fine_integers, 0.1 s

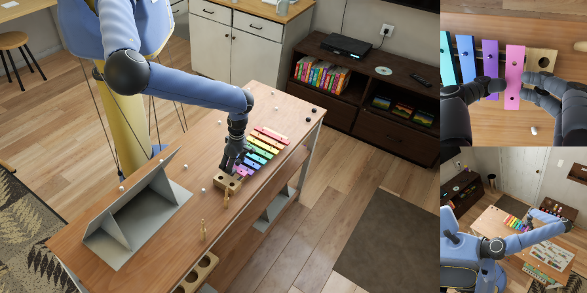R 591 -509 73, -1 -1 -100, -45 -89 1, 20, tips 0 -23 159, 15 20 160, -15 20 160. Base. Camera 701 -1465 1131, -13 71 -70, 98 18 1
59119,-50896,7279,30471,-7310,-74,2037,0,-2251,15868,1517,2036,16001,-1517,2035,15994,0,0,0

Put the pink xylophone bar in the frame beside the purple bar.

59267,-50681,6708,30467,-7306,-75,582,0,-1659,15551,1517,1633,15803,-1517,1539,15775,4,2,-2
